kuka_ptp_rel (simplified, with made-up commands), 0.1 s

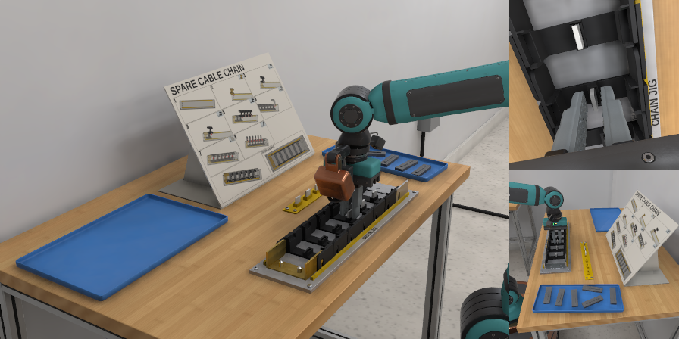R joints -33 -27 130 0 76 -72, 328 172 883, 0 0 -100, -97 -25 0, 16. Camera -521 1189 1504, 70 -61 -37, -67 -75 -2

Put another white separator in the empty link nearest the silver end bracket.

PTP_REL {A1 0.02, A2 -0.15, A3 -0.46, A4 0.00, A5 0.61, A6 -0.02}
